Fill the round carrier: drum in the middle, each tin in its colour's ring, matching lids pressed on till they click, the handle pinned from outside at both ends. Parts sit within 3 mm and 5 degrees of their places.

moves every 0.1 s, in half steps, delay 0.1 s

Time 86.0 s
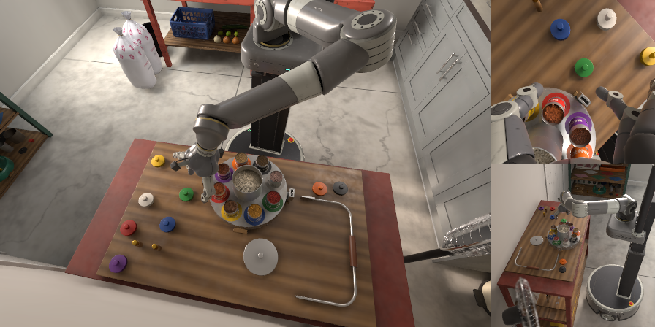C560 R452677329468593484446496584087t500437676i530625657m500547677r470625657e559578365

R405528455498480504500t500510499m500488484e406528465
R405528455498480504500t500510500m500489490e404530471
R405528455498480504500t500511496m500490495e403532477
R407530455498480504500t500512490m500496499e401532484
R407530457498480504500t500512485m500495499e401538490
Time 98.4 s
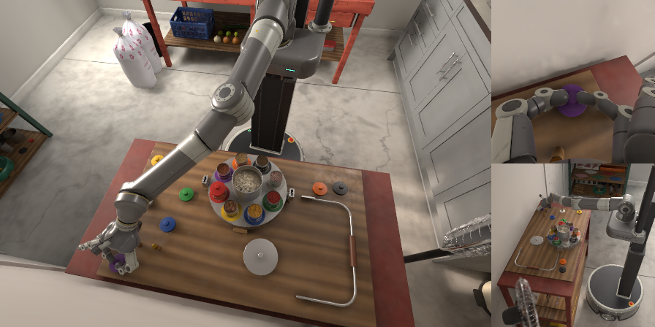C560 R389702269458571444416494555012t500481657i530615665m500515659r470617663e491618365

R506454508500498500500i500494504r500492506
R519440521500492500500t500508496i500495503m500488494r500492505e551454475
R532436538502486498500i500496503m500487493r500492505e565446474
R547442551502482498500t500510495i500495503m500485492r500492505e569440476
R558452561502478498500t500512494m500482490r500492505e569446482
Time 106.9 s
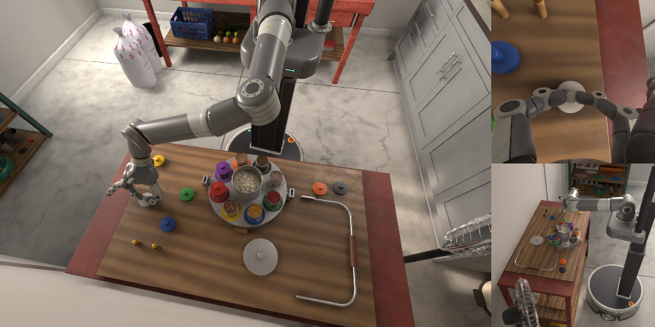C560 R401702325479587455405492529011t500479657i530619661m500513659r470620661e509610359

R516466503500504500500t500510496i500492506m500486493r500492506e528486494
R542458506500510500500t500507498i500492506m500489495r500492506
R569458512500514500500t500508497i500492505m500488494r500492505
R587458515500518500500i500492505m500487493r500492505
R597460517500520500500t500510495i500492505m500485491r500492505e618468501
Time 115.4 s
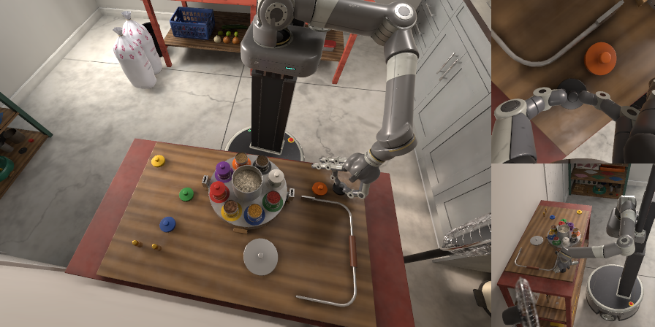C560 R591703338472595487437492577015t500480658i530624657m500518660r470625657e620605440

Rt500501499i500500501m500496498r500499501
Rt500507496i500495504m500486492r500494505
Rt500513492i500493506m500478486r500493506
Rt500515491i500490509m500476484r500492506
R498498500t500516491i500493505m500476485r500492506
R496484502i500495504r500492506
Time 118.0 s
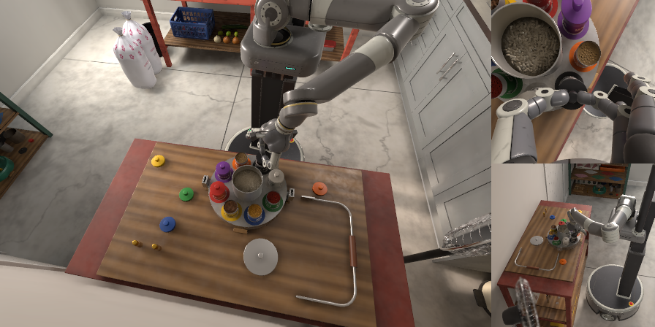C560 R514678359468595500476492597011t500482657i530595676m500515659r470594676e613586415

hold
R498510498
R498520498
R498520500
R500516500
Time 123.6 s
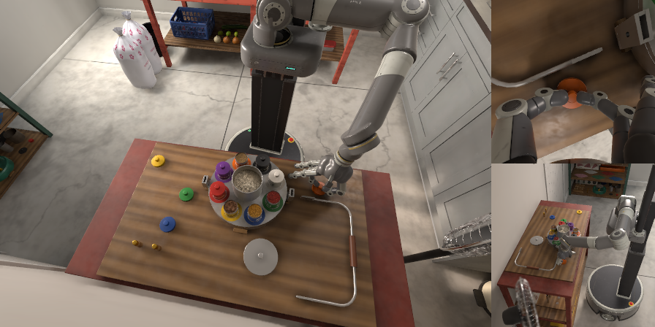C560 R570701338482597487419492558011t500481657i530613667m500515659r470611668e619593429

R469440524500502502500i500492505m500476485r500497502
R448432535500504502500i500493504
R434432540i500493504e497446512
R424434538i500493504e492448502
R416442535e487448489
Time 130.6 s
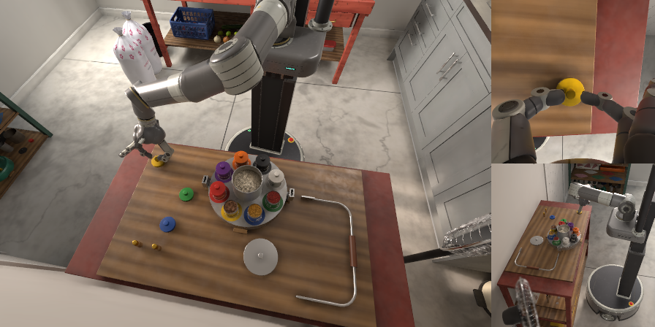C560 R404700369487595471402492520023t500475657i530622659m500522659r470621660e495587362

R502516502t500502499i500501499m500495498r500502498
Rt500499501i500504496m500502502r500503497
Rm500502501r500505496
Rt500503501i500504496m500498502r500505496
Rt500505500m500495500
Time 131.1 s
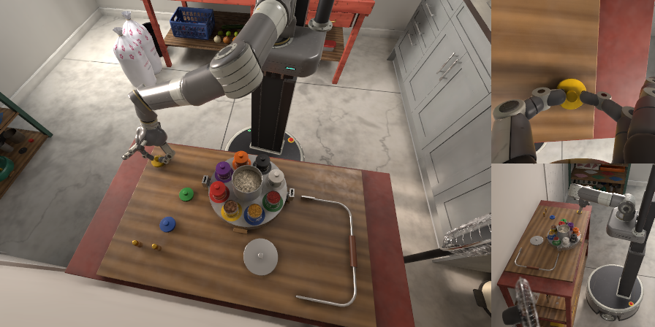C560 R404702370486595471402491520022t500476658i530621660m500521660r470622660e495588362

Rt500505500
Rt500505500m500495500
Rt500502499i500504496m500495498r500499500
Rt500507496i500501499m500485492r500496503
Rt500513491i500498502m500477484r500493506
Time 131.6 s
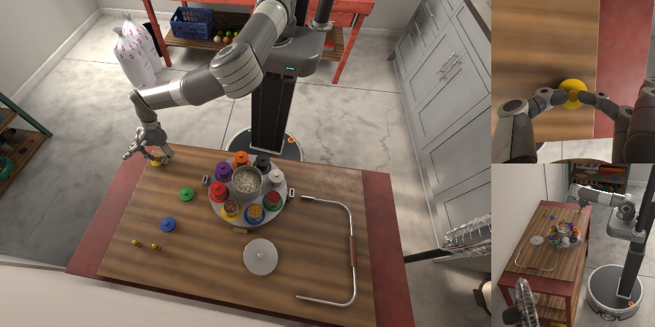C560 R404702370486595471402491520013t500480658i530619662m500516660r470623658e495588362

Rt500515490i500494504m500475483r500492506
R500498500t500516491i500493505m500475484r500492506
R502486498t500515492i500493505m500475485r500492506
R508472492i500492505r500492505
R525466477500498500500i500492505r500492505
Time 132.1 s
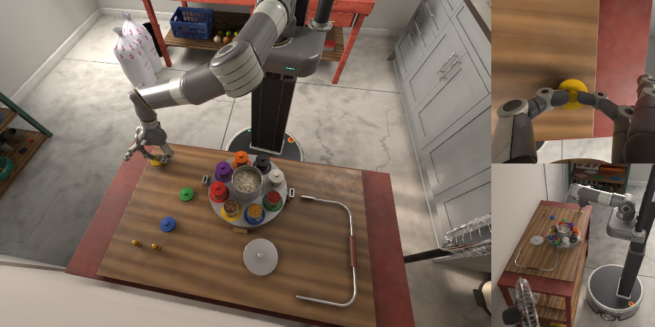C560 R404699369486594471402491520011t500482657i530610669m500515659r470611667e496586362

R544466461i500493504r500492505
R561466446i500493504r500492505e575476486
R571470438502498498500i500494503r500492505
R574470434i500495502r500492504
R572470434500498500500
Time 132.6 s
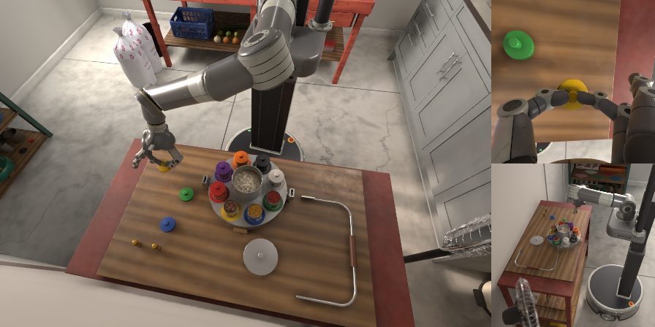C560 R421690354487595471402492518011t500482657i530599674m500515659r470599674e516578359

R572470434500496500500i500496502r500496502e582478501
R573472436e580484503
R573472436500498500500e579480510
R573472436500496500500e573484512
R575474436
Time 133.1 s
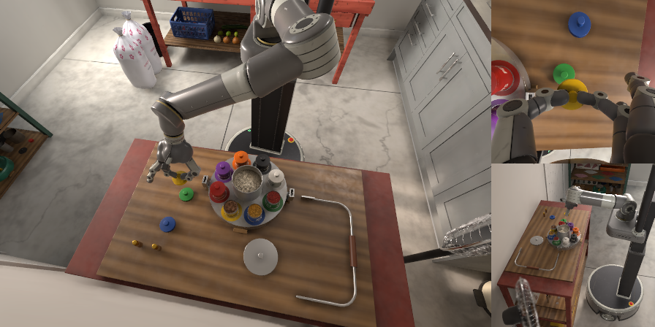C560 R442682336487595471402491516011t500482657i530596676m500515659r470595676e539573361

R576474434
R577478436500498500500
R579480439500496498500e565496520
R583484447500496498500
R587490453500496500500
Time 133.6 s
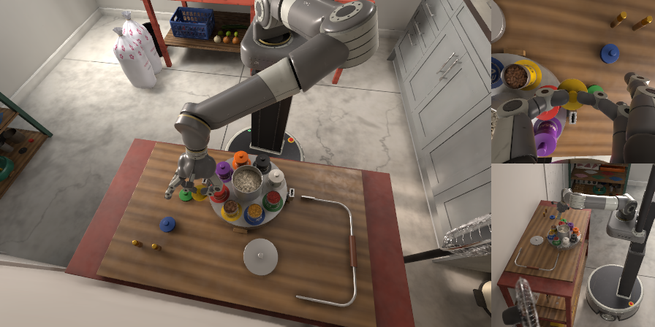C560 R464676319488595471401492513011t500482657i530595676m500515659r470595676e558570367

R590498461
R587506471500498500500e562510527
R569510482500496500500e549514521
R547510489
R524506495
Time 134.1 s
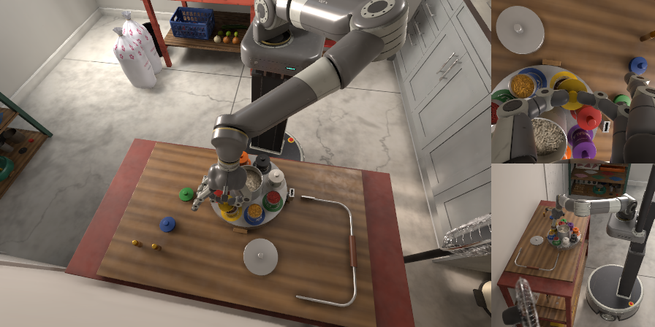C560 R485678312488595470401491511011t500482657i530595676m500515659r470595676e573572373

hold
hold
R500510500500500498500
R500520500
R500520498
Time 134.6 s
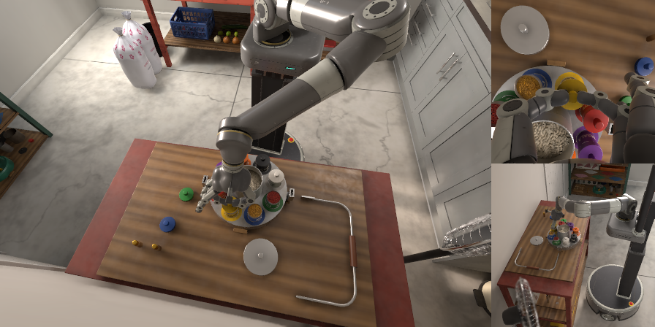C560 R486680312489595470401492511011t500482657i530595676m500515659r470595676e573573373

R500516498
R500522500
R498528502
R498530500
R500540500
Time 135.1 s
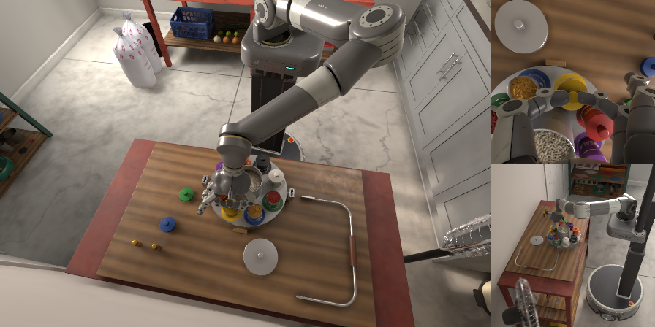C560 R486684312489595470401492511010t500482655i530595676m500516658r470595676e572576372

R500538500
hold
hold
hold
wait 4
R500522502t500507498m500486495
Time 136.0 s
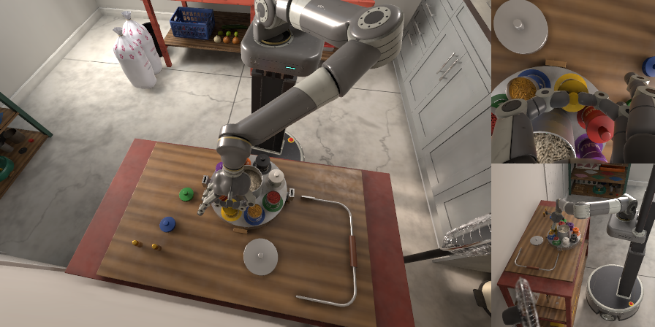C560 R486685312490595470401493511010t500483653i530595676m500516656r470595676e572576371

R500510502t500501500m500498500
R500500502t500499500m500500501e508506504
R500488502m500499500
R498472500t500499499m500500499
R494460498t500498500m500501499
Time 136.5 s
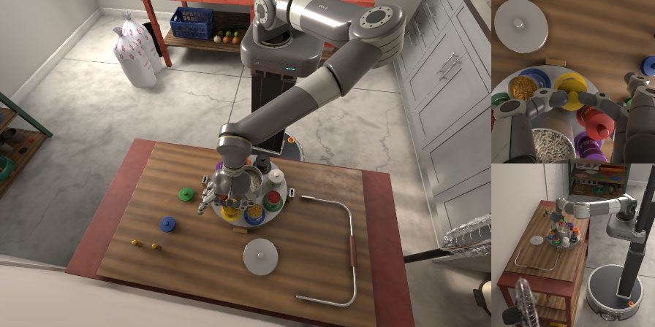C560 R485682312489595470401492511015t500480654i530595676m500518658r470595676e573574373

R476462497500498500500t500493502i500513493m500506500r500513493
R456472492500496500500t500491504i500517491m500508502r500517491
R431488486500494500500t500494503i500518489m500506503r500518489
R413504485500492500500t500497502i500514490r500514490e426512462
R407520485500492500500
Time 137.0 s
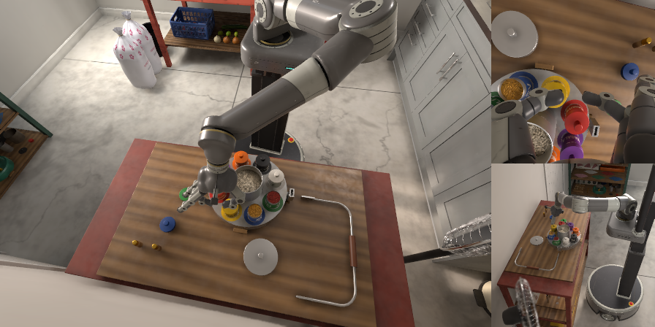C560 R471676309490595470401492506030t500473657i530613667m500525660r470613667e560571367

R407532485500494500500i500508494r500508494
R409538487498494500500i500506495r500506495
R411540487498492500500i500506495r500506495e414538475
R413540487498492500500i500505496r500505496e413544479
R413542487498492500500e413544485
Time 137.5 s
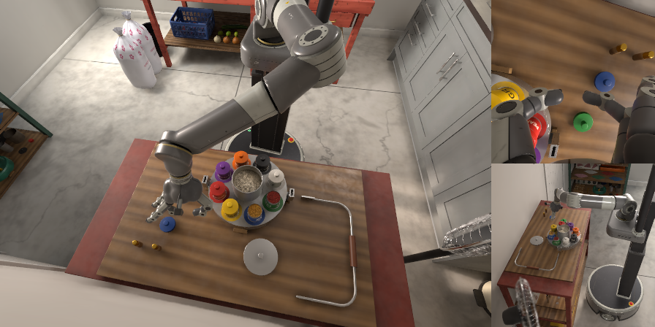C560 R443687305493595469400492498030t500472657i530619662m500525660r470619662e535581359

R415540487498494502500i500505496r500505496
R421538488498494502500i500505496r500505496
R439530491
R458520494498498500500
R480510495
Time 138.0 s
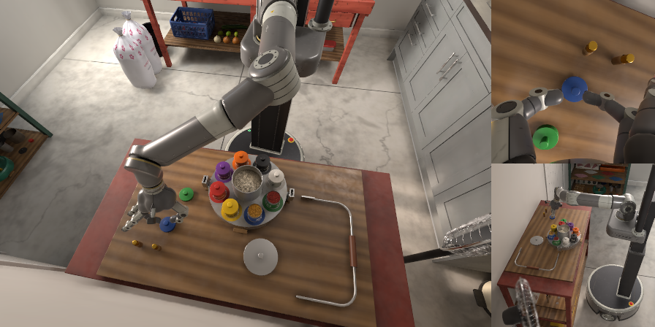C560 R427695302495595469400492494030t500472657i530624658m500525660r470624658e515590358

hold
hold
hold
R500514500t500503500m500497500
R500528500500498500500t500503499i500498501m500495498r500498501
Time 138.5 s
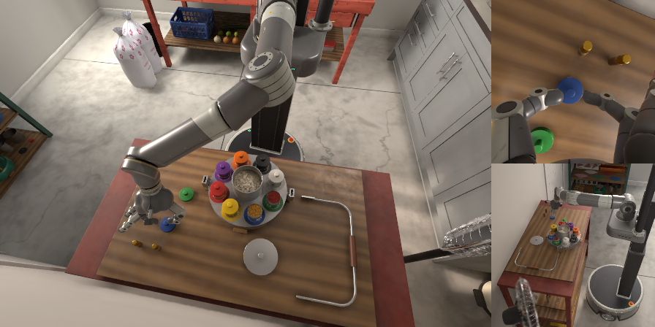C560 R426697302494595469401492494029t500473657i530625657m500525660r470625657e514592358

R502532500t500502500i500500499m500498500r500500499
R500526500t500504499i500498502m500494498r500498502e502522500
R500514502t500501501i500502499m500501501r500502499
R500504500t500502499i500498502m500495498r500498502
Rt500499501i500501499m500502502r500501499
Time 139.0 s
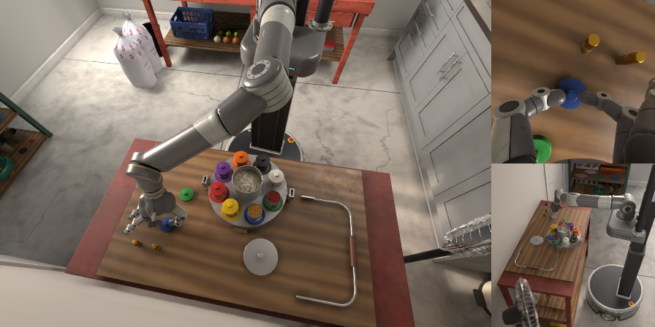C560 R426702302495595469401492493021t500476657i530623658m500520659r470623658e513596358

Rt500503500m500497501
Rt500504501i500502498m500497502r500502498
Rt500505500m500495500
Rt500504500m500495500
Rt500502499m500496498
Rt500507496i500494505m500486492r500494505
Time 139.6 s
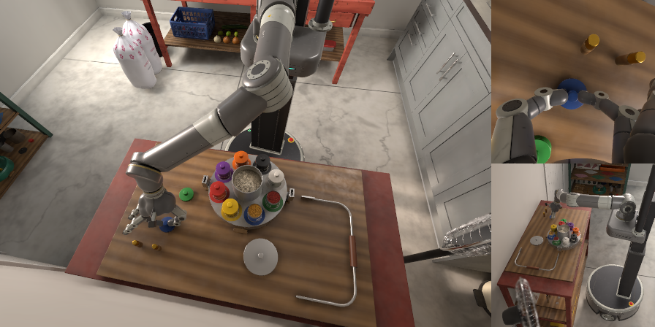C560 R426702302494595468401492493014t500480658i530625657m500517661r470625657e513596358

Rt500513492i500493506m500477485r500493506
Rt500515491i500493506m500475484r500493506
R502498500t500516491i500492506m500475485r500492506
R504480502i500492506r500492506
R512462505500498502500i500492506r500492506
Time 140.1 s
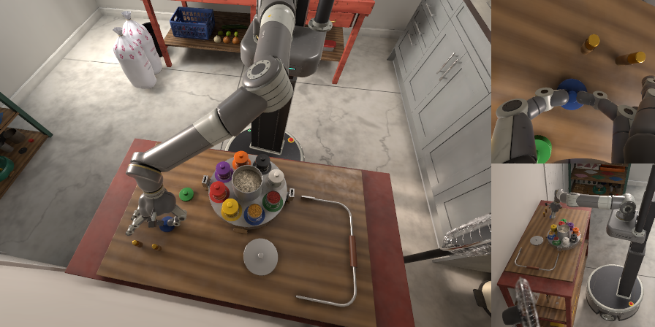C560 R427701302494595468401492493011t500481657i530614665m500515659r470614665e514594357

R537448512500494502500i500492505r500492505
R565444516500490500500i500492505r500492505
R583446515500486498500i500492505r500492505e570444504
R591450511502482498500i500492505r500492505
R594450503502482500500
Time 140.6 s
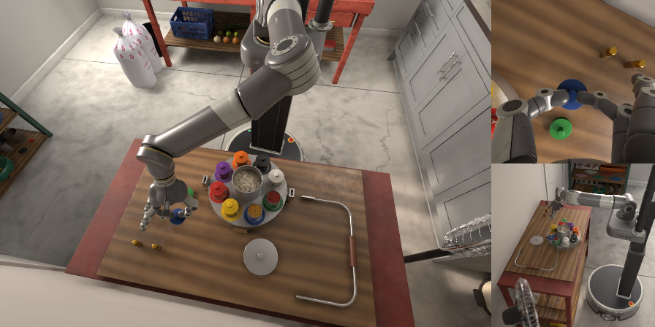C560 R444686306497594467402491483011t500481657i530602673m500515659r470602673e530579358

R596452497502482500500
R598454496504480500500e567452522
R598456498504480498500e565458524
R600462498502480498500
R602470500502480498500
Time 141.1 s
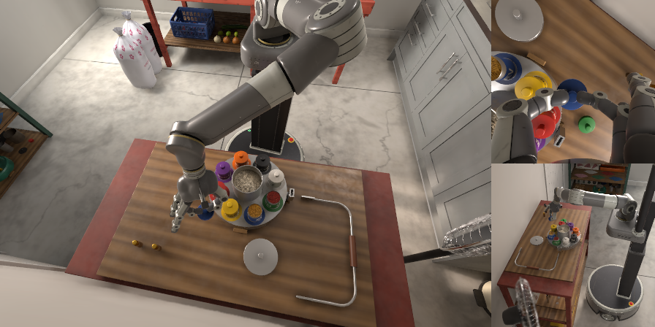C560 R472674305503595468407491465011t500481657i530599675m500515659r470599675e550565365

R604482504502480500500e562468533
R605496506502480500500e564480532
R603514508500480498500e556490529
R593526509500482498500e547498523
R571528510500486498500e535504516
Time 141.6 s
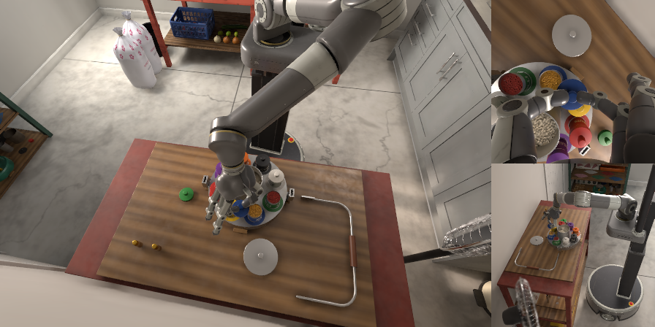C560 R500675307509595469415491449011t500481657i530599675m500515659r470599675e567560374

R548522507500490498500
R524512505
R506504502
hold
hold
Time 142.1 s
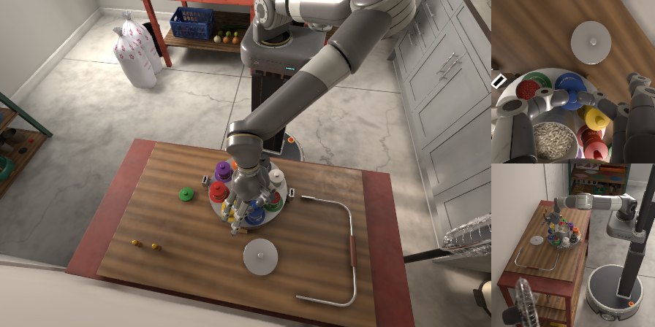C560 R506678308511595469417492445011t500481657i530599675m500515659r470599675e570561375

R502510500
R502518500
R502520500
R502516500
R500522500
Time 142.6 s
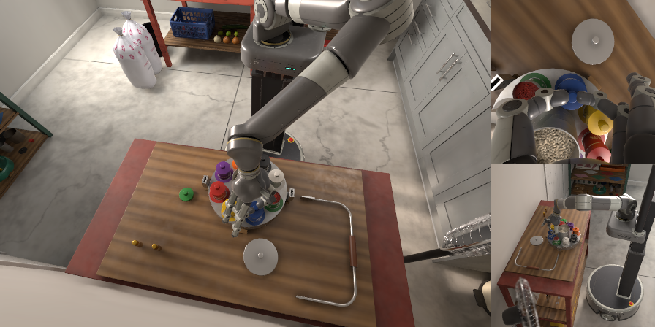C560 R507682308511595470417492445011t500481657i530599675m500515659r470599675e570563374

R498528500
R498530500
R500538500
R500538500
hold
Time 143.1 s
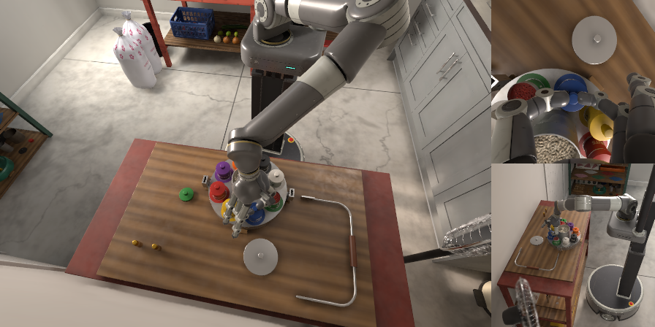C560 R507685308511594469417492445010t500482653i530599675m500516657r470599675e569565373

Rt500513496
hold
R500532502t500510498m500480492
R500522502t500504499m500492498
R500512502t500499500m500499500
R500500502t500498500m500501500e510504503
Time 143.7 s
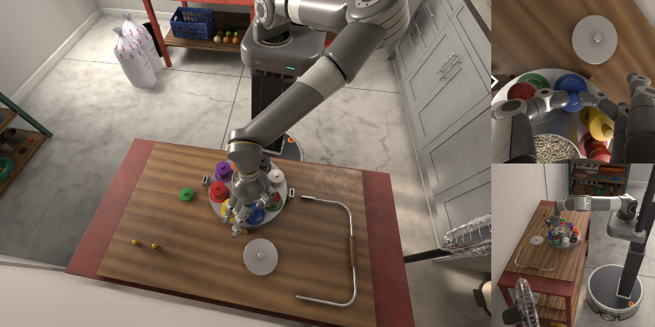C560 R507685308511595470417492445011t500482653i530599675m500516656r470599675e569565373

R500488500t500499500m500499500e508496506
R500472498t500499500m500501500
R500460496t500495501i500505497m500505501r500505497
R503470486500504500500t500492503i500514491m500508502r500514491
R508490469500510500500i500515490r500515490
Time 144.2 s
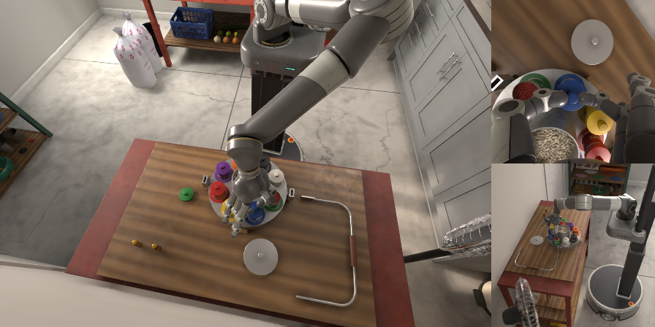C560 R507678308511595469417492446019t500478654i530601674m500520658r470601674e570561375

R511512447500514500500t500496503i500516489m500504502r500516489
R510528431500520500500i500514490r500514490
R508542423500524502500i500510492m500501501r500510492e507572480
R507550419500524502500t500500501i500506495r500506495e501580478
R508552421498522500500e493580478
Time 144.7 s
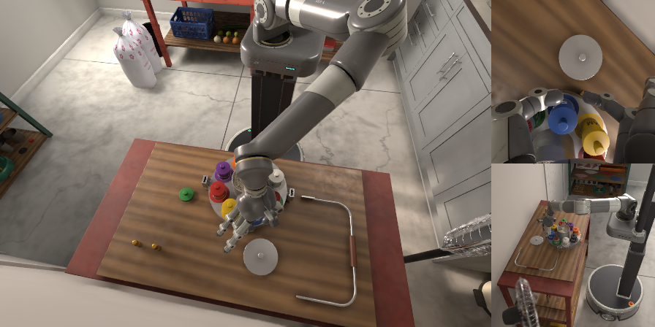C560 R510685290505595469408492461030t500472657i530622659m500525660r470622659e571577371

R504550428498522500500
R503540444498518500500
R504528462496512500500
R503514480496506500500
hold
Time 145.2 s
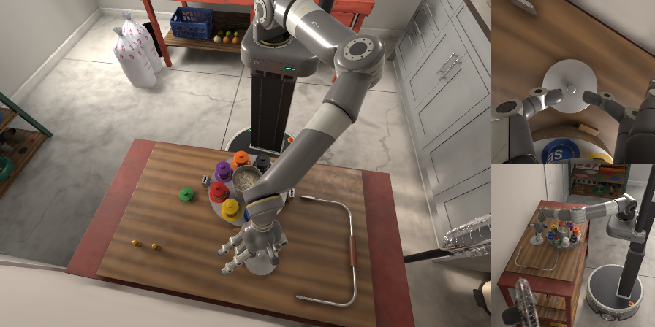C560 R511696275500595469403492476030t500472658i530624657m500525660r470624657e567590367

hold
hold
R498514500t500503500m500497500
R498528500t500504499i500499501m500495498r500499501
R498532500t500503500i500500499m500498500r500500499
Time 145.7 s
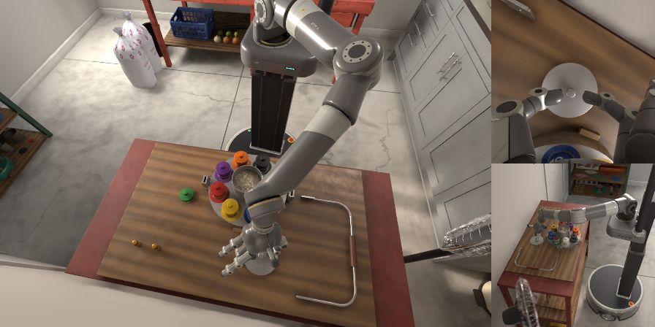C560 R511698275500595468403492476028t500473658i530624657m500524660r470624657e567592367

R498528500t500504499i500499501m500494498r500499501
R498516502t500500501i500500499m500501501r500500499
R500504500t500502499i500501499m500495498r500501499
Rt500499501i500503497m500502501r500503497
Rt500503500m500497501
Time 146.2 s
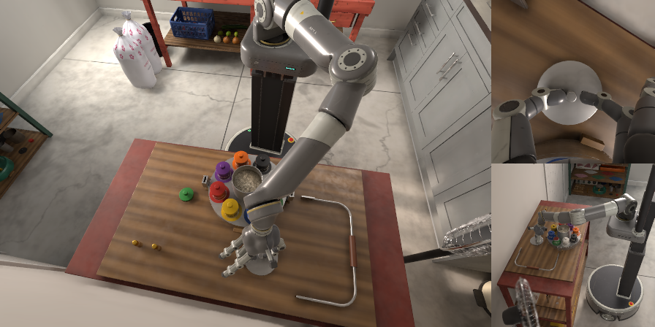C560 R511703275500595468403492476020t500476657i530621661m500520659r470621661e566594366

Rt500504501m500497502
Rm500496501
Rt500499500m500495500
Rt500499500m500499500
Rt500505497i500502498m500490495r500502498
Rt500513493i500498501m500482488r500498501
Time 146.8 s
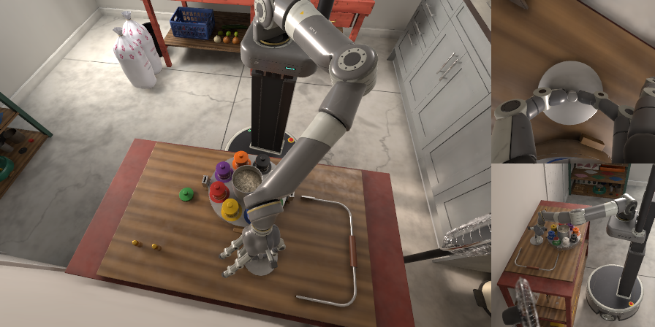C560 R511702274500595468403492476015t500478658i530621660m500516660r470621660e566594366

Rt500517490i500494504m500475483r500494504
R500496500t500513493i500492506m500481488r500492506
R498476502t500510496i500493505m500485493r500493505e510490501
R496452506t500507498i500496503m500489496r500496503
R493430518500502500500m500489495
